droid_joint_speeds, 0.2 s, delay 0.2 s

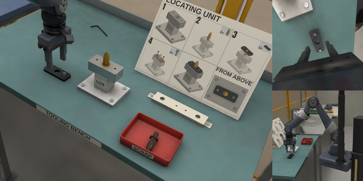R joints -30 39 90 0 50 -84, 448 222 57, 0 0 -100, -91 -41 0, 56. Torso joints 523. Base. Camera 127 -593 723, 49 56 -67, 82 -56 13

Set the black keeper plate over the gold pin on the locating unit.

[0.01, 0.14, 0.04, 0.05, -0.20, -0.05, 0.49, 0.000, 0.000, 0.000, 0.00]
